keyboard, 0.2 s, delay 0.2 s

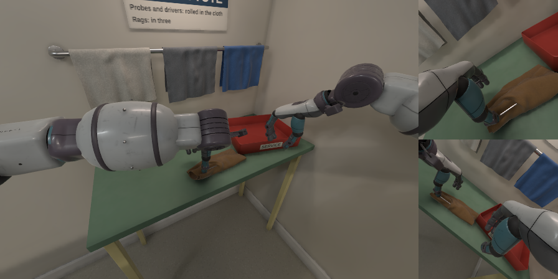R 251 304 467, -5 100 6, -62 -8 78, 36, tips 21 30 153, 30 86 154, 6 86 155. L -43 382 455, -7 99 13, 47 15 -87, 85, tips 21 -5 153, 30 -110 154, 6 -111 154. Base. Head -17 33. Camera 438, 0 54 84, 100 0 0

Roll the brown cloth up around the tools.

R> a8 r1 w6 z21 thumb 0 -7 0 index 0 7 0 middle 0 7 0 L> r1 i1 l1
